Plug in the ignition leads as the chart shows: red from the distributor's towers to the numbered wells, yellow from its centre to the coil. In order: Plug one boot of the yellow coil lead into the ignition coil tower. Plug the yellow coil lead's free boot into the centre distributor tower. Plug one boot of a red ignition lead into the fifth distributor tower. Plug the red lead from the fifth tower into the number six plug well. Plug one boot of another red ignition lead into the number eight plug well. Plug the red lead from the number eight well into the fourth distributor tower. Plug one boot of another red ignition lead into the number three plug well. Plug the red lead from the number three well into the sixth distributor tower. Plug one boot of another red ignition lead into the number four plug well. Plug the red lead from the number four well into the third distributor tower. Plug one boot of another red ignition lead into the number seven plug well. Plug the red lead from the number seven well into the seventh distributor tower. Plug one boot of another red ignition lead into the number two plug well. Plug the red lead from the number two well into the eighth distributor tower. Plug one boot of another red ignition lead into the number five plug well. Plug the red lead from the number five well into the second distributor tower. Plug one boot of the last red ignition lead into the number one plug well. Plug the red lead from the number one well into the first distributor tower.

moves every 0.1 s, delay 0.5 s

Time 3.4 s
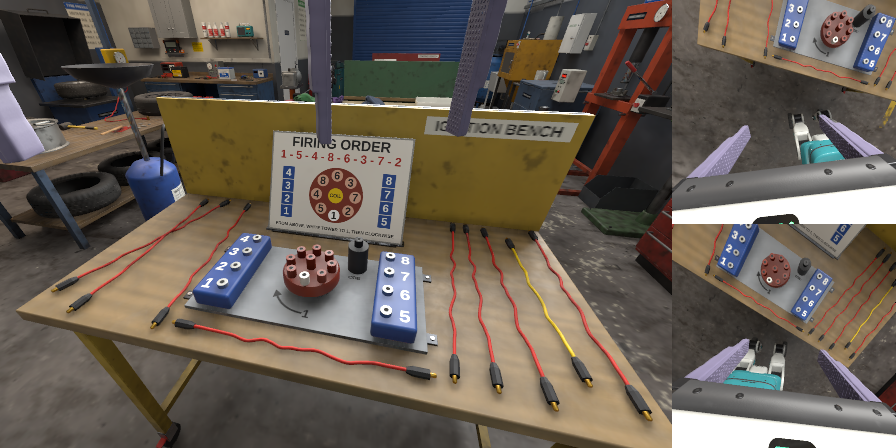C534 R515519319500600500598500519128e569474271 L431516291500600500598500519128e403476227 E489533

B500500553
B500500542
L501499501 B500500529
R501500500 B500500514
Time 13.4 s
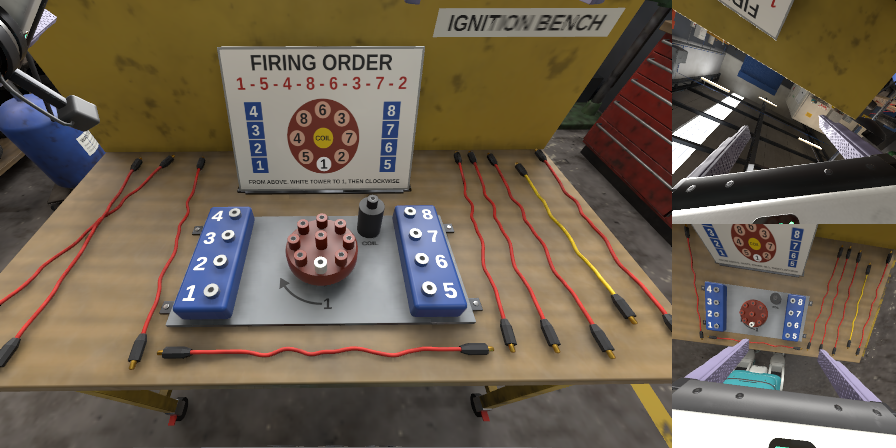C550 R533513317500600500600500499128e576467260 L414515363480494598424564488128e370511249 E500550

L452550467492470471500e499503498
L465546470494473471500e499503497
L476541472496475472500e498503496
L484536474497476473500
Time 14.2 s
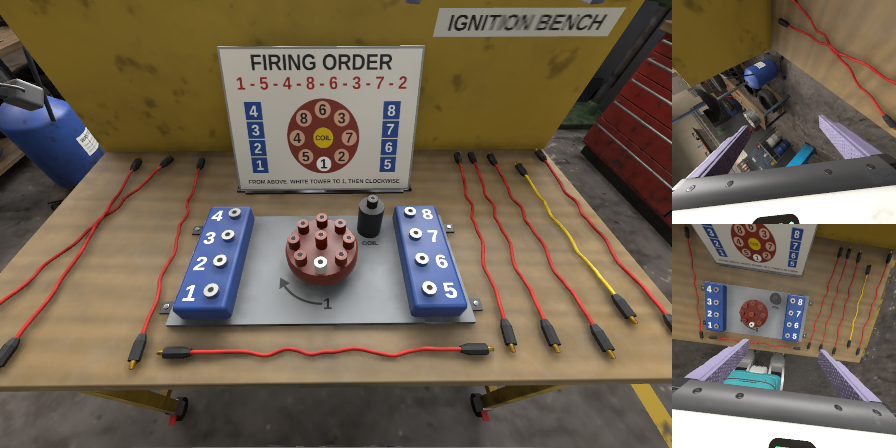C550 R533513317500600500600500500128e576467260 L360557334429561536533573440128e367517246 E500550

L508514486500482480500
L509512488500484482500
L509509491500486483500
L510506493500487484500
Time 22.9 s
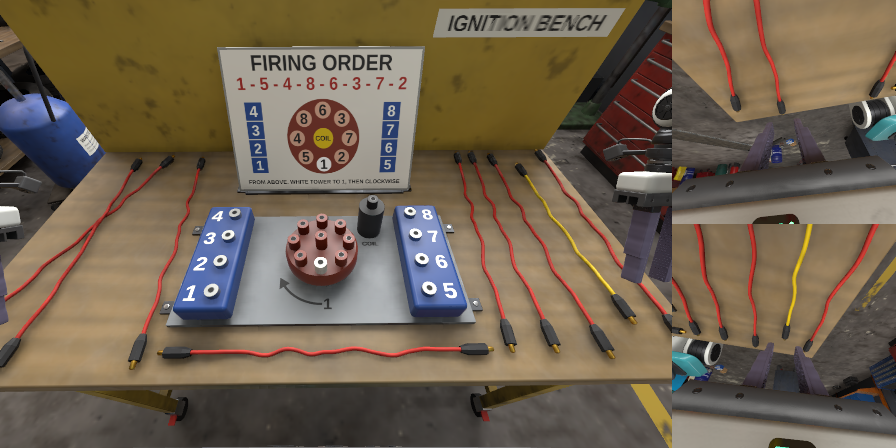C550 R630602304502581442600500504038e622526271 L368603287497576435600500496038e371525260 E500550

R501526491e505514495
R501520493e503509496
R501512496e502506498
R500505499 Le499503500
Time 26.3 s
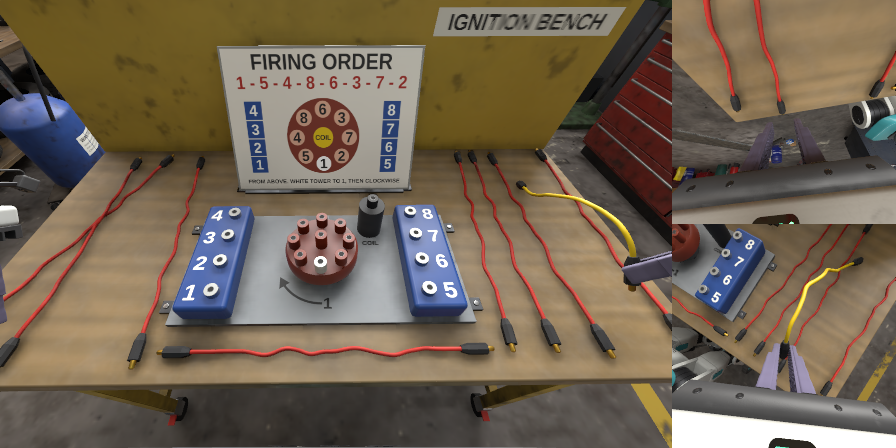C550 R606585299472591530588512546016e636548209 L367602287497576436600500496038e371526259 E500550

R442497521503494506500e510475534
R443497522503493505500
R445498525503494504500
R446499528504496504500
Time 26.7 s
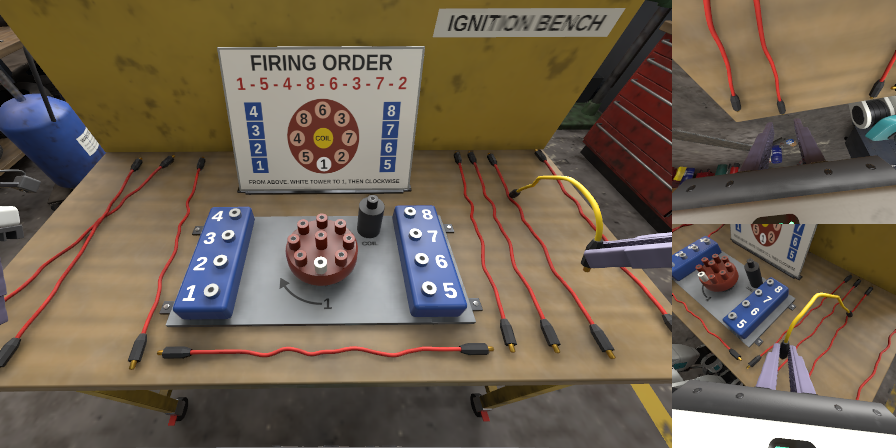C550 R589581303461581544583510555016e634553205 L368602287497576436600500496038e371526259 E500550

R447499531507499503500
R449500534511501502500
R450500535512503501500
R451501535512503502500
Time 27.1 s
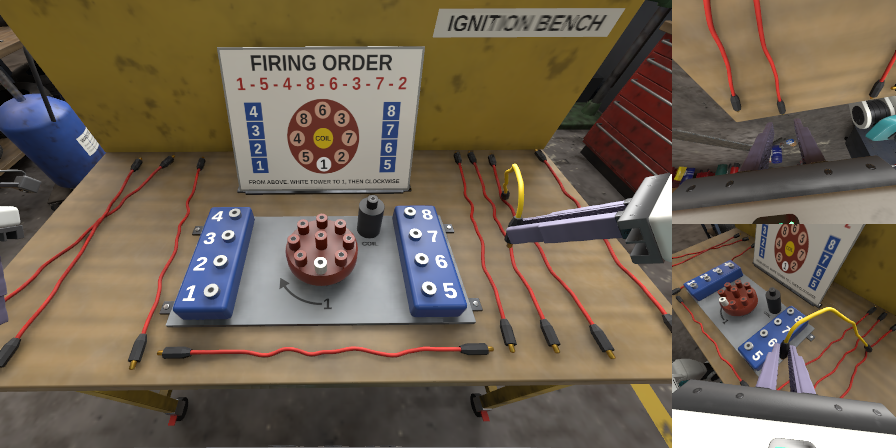C550 R564579313451575544576512564016e638542219 L368603287497576436600500496038e371526259 E500550

R455504533510502502500
R462507530508501502500
R471510524505500502500
R480512518
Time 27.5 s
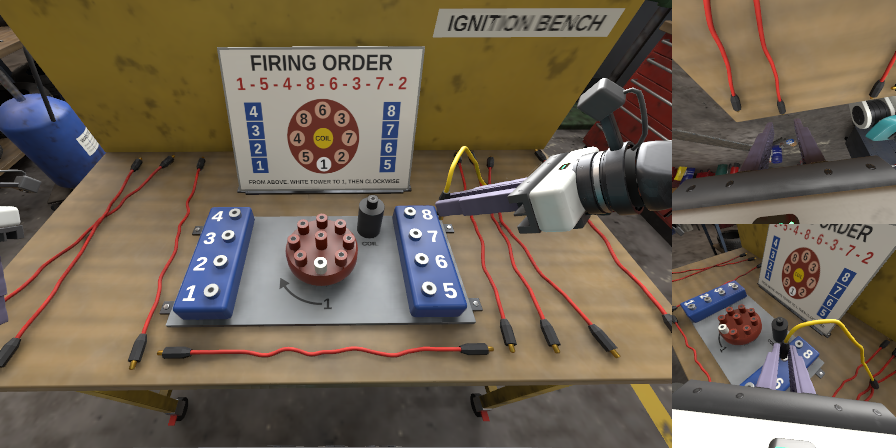C550 R542579327449568552575507566016e636525242 L368603287497576436600500496038e371526259 E500550

R489510512
R495507508
R499504504
R500502501
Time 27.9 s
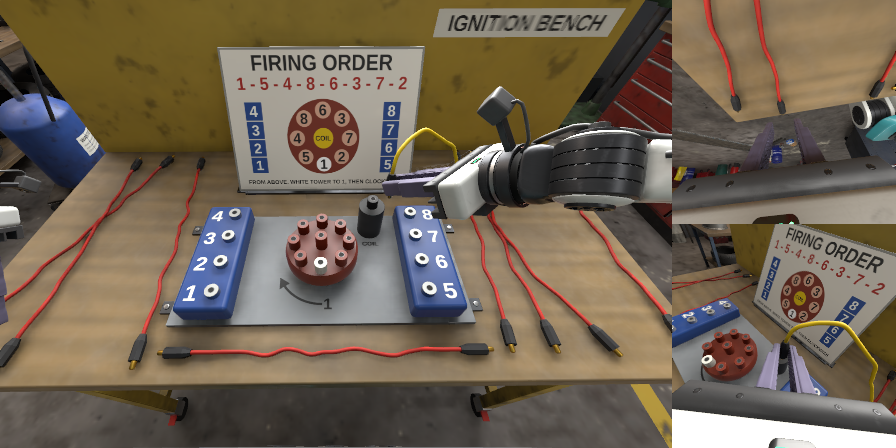C550 R524581340448560561576500565016e625521266 L368603287497576436600500496038e371526259 E500550

hold
hold
hold
hold
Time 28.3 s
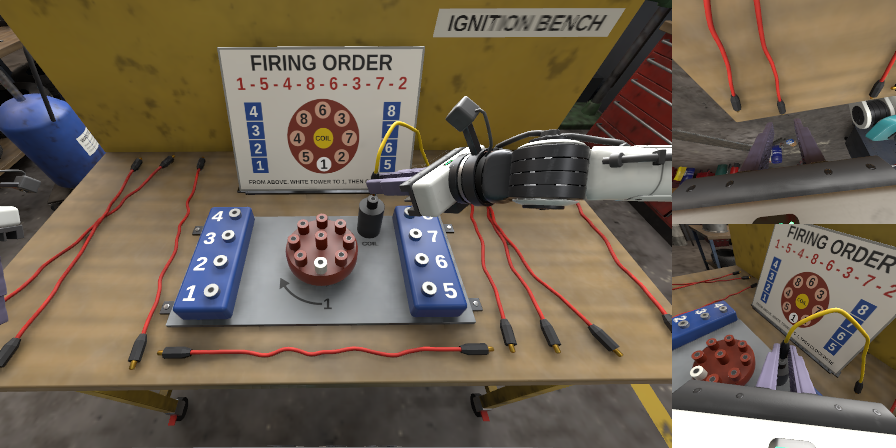C550 R519585345448559561576500565016e620524273 L368603287497576436600500496038e371526259 E500550

hold
hold
hold
hold
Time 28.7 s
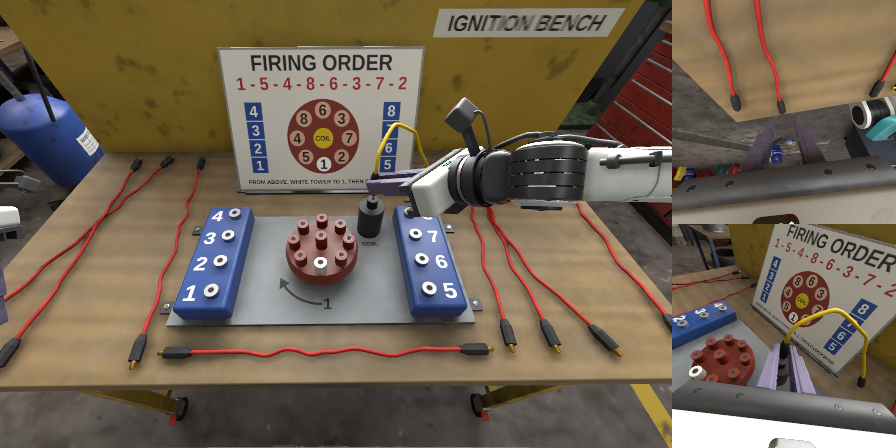C550 R519585345448559562576500565016e620524273 L368603287497576436600500496038e371526259 E500550

hold
hold
hold
hold
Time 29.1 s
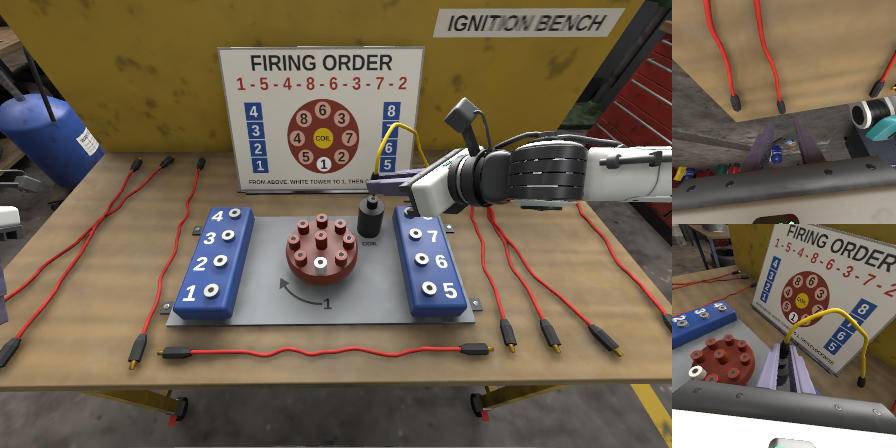C550 R519585345448559562576500565016e620524273 L368603287497576436600500496038e371526259 E500550

R500500500501500500500
R500501500501500501500
R501502500501500501500
R501503500501500501500
R500503500
R500504500
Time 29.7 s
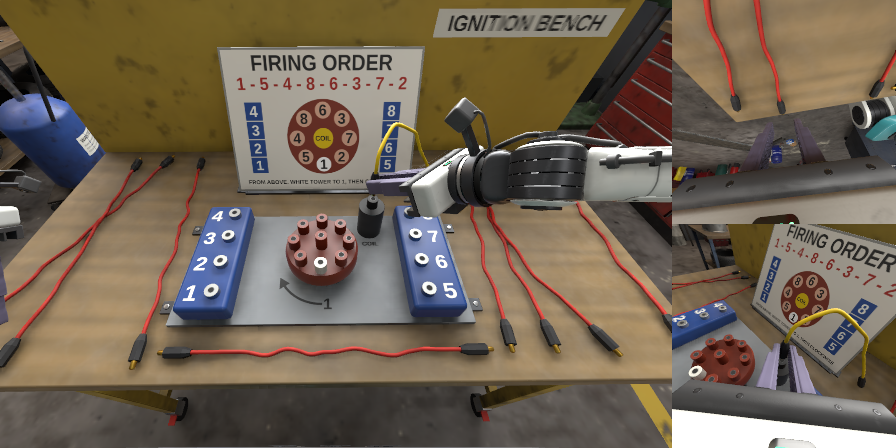C550 R519585345448559562576500565016e620525273 L368603287497576436600500496038e371526259 E500550

R500505500
R500506500
R500506500
R501507499
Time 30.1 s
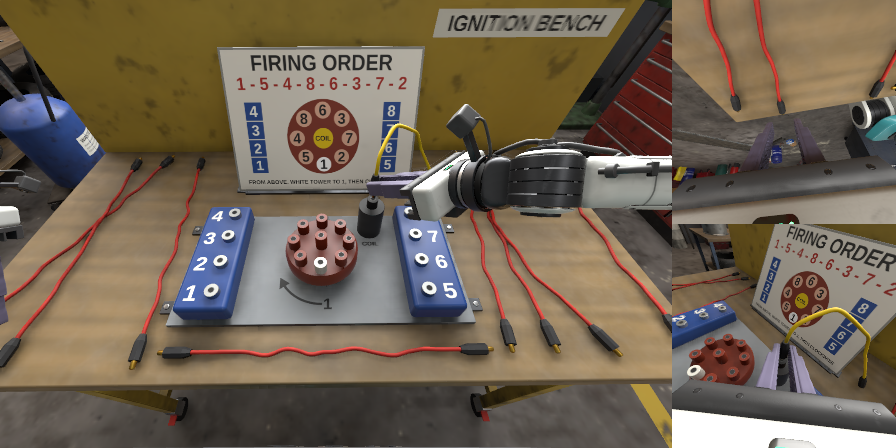C550 R519586345447557562576500565016e621527273 L368603287497576436600500496038e371526259 E500550

R501508499
R501510499
R501510499
R501512499
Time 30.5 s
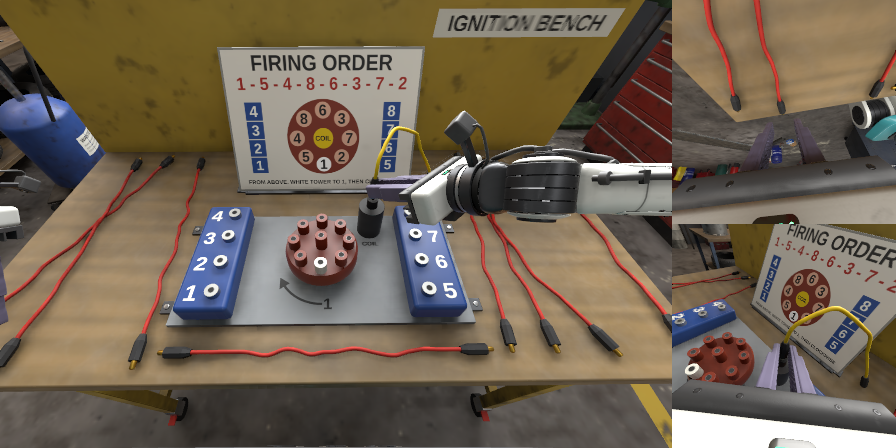C550 R519588345447557563576500565016e621528273 L368603287497576436600500496038e371526259 E500550

R501514499
R501516499
R502515499
R502517498
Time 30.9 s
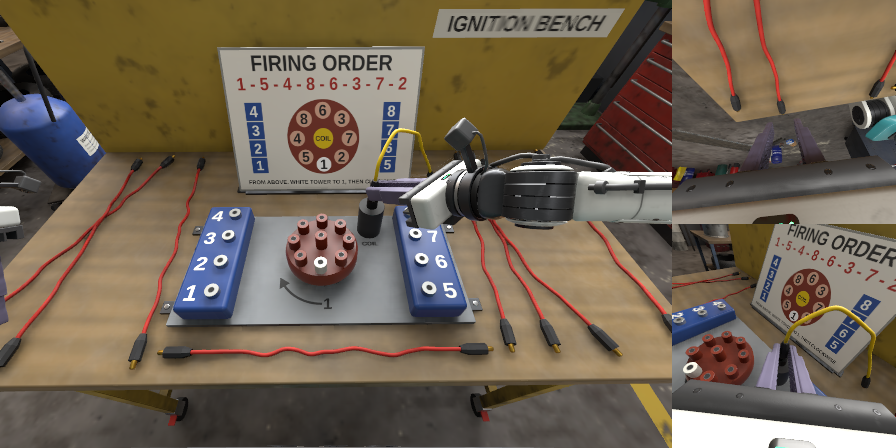C550 R519589345446556563576500565016e621530273 L368603287497576436600500496038e371526260 E500550

R502519498
R500501501500500500500
hold
R500501501499500499500
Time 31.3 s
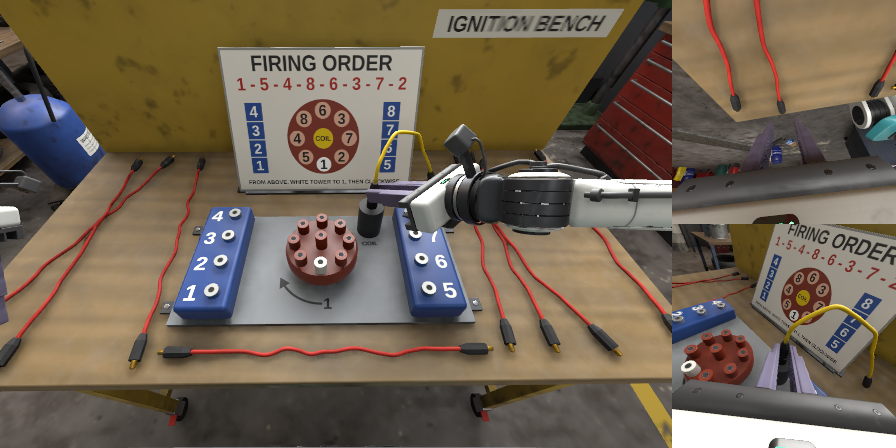C550 R519591345446555564576500565016e621532273 L368603287497577436600500496038e371526260 E500550

hold
hold
hold
R500501501500500500511
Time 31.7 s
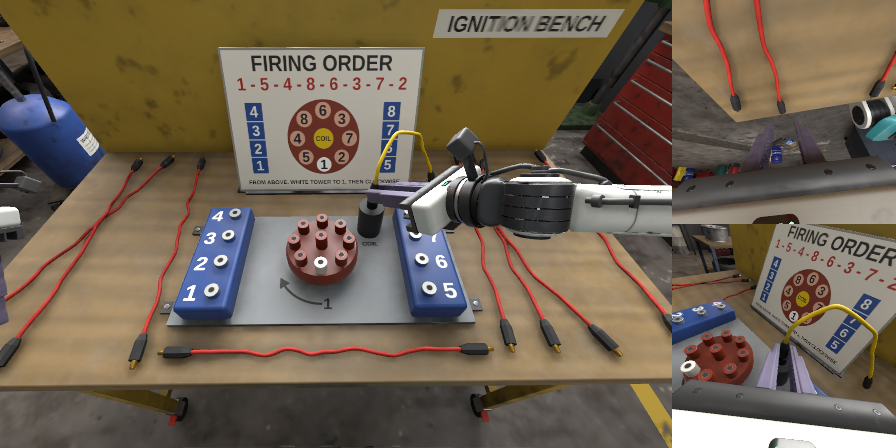C550 R519590345445554564576500565016e622533272 L368603287497576436600500496038e371526259 E500550

hold
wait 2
R500500500
R503497497
R506493492
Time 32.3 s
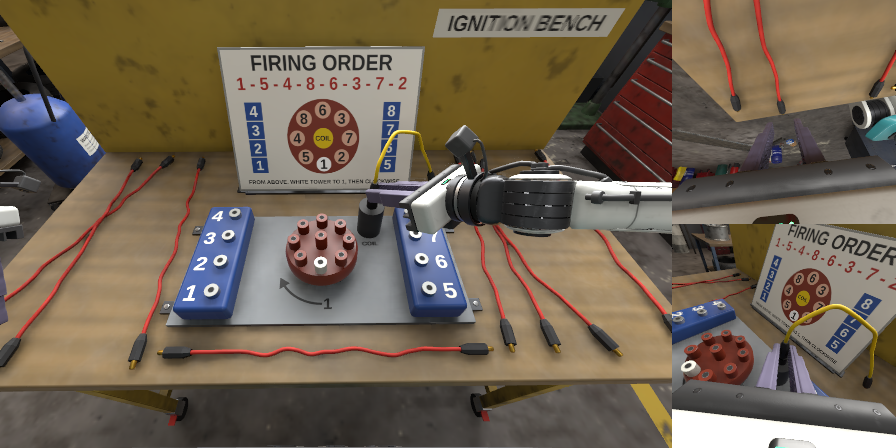C550 R519591345446554564576500565016e622533272 L368602287497576436600500496038e371526259 E500550

R512487485499499500500
R519482479497498499500
R524477478496497497500
R526475482496495495500
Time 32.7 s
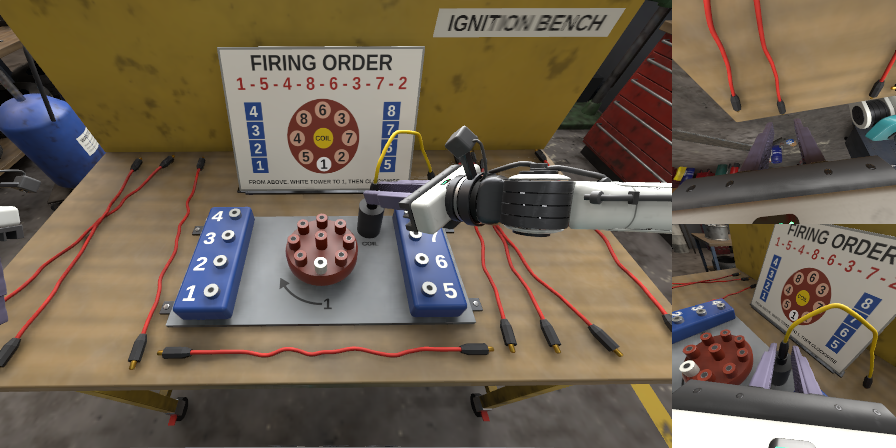C550 R520591345446554564576500565027e622532272 L368603287497576436600500496038e371526259 E500550

R527477495497493491500
R528481509497492486500
R531486522497490480500e492480507
R532490531497488476503
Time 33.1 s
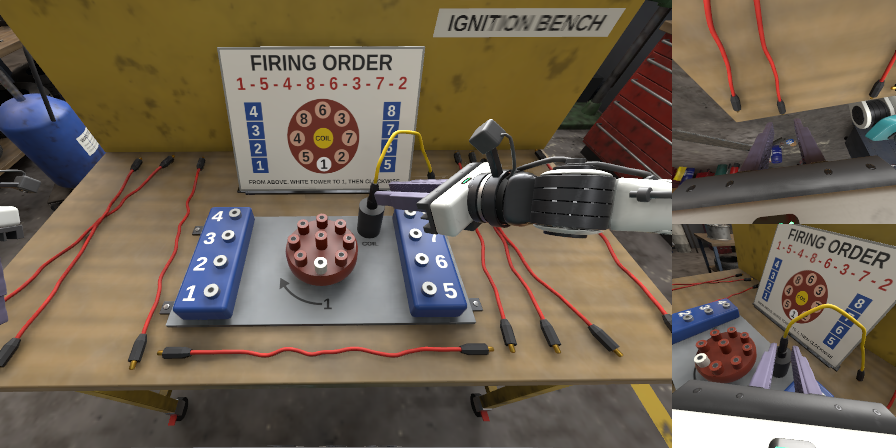C550 R526584338445557562575501566027e629526261 L368603287497576435600500496038e371526259 E500550

R532495536496487476500
R530498537495486477507
R526506538495488479500
R523513541496490481504e467492536
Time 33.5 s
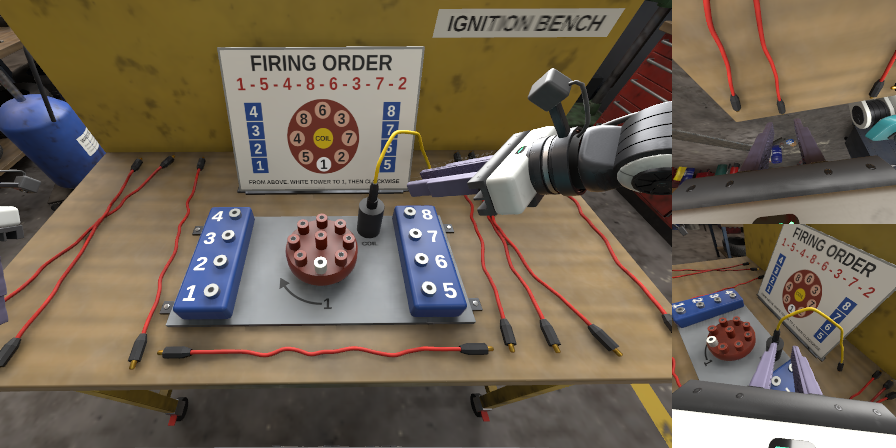C550 R539575338450568553567492574027e629516256 L368603287497576436600500496038e371526259 E500550

R520521545497491484500e464499537
R518527546498493487500e464508537
R515532541499495489500
R511534534499496491500
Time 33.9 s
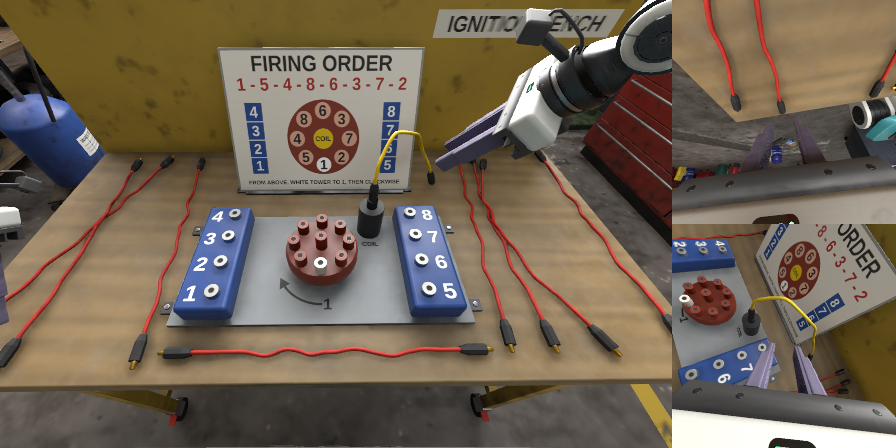C550 R551573351465584541548479585034e622511265 L368603287497576436600500496038e371526259 E500550

R507533524500497494500
R504530514
R503523507502500498500
R502514503
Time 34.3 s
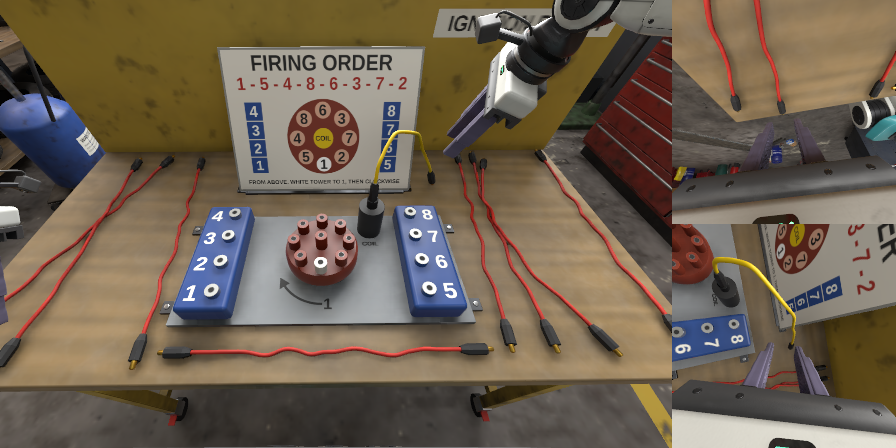C550 R560581369480593531530475592038e607511282 L368603287497576436600500496038e371526259 E500550

R500507501
hold
hold
hold
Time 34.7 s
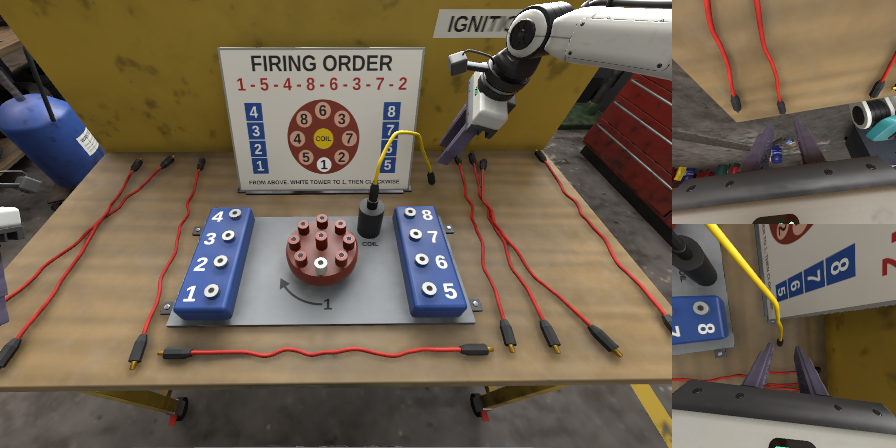C550 R563596380487595529523475594038e597520291 L368603287497576436600500496038e371526259 E500550

R501505501
R500510502499500501500
R499519503e493508505
R498525504500500501500
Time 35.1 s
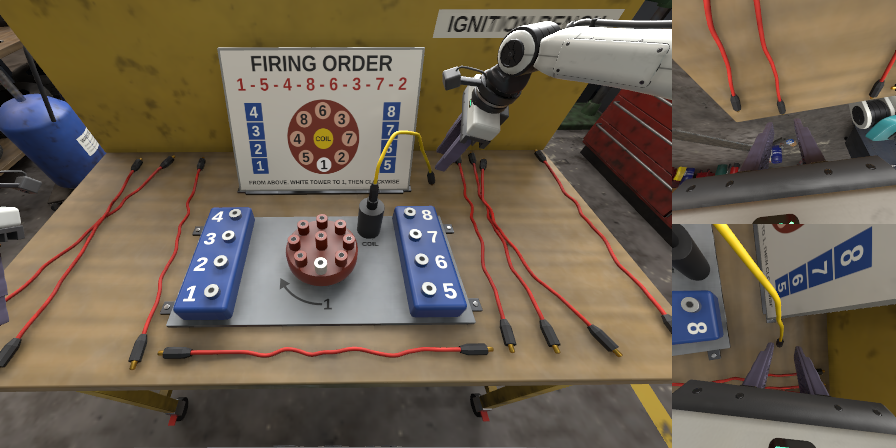C550 R563599381488595530523473594038e597521292 L368603287497576436600500496038e371526259 E500550

R498528504500500501500
R498526504499500502500
R498520503
R499513502
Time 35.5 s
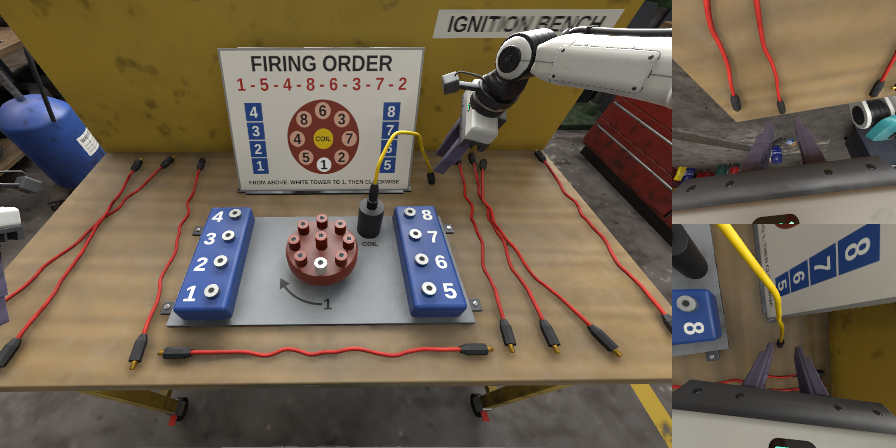C550 R563603382487595529523475594038e596523293 L368603287497576436600500496038e371526259 E500550

R500506501
R500502501
hold
R500500500500500500462
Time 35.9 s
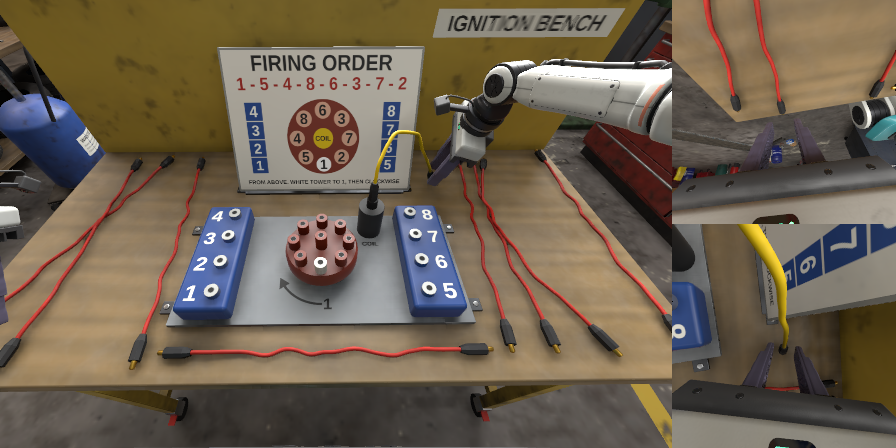C550 R562614383485595528524476594038e593530295 L368603287497576436600500496038e371526259 E500550

hold
hold
hold
hold
hold
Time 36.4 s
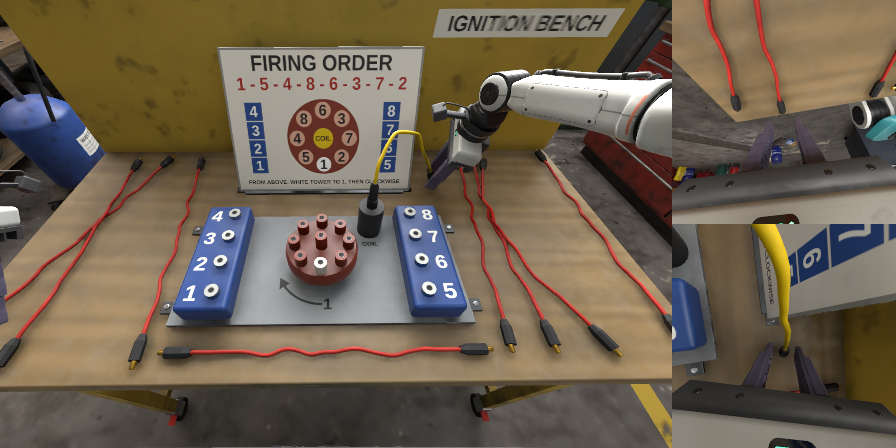C550 R562616383485595528524476594038e592532295 L368603287497576436600500496038e371526259 E500550

hold
hold
R500495500
R500489499
R501479495500503501500
